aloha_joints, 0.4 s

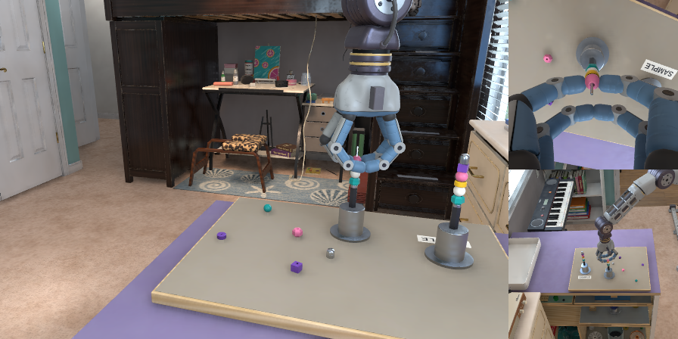R joints 1 69 55 0 57 9, 935 -12 139, -1 0 -100, 98 -18 -1, 11, tips 18 -14 130, 18 13 130, -18 6 130, -18 -6 130. Torso joints 551. Base. Camera 631 -570 334, 22 93 -30, 97 -23 0
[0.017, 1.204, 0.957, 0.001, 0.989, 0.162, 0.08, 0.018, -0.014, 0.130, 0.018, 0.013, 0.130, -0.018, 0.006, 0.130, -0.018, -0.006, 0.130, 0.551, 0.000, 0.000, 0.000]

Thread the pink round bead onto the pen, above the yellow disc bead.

[0.016, 1.205, 0.957, -0.001, 0.988, 0.164, 0.18, 0.018, -0.022, 0.130, 0.018, 0.021, 0.130, -0.018, 0.016, 0.130, -0.018, -0.015, 0.130, 0.551, 0.000, 0.000, 0.000]
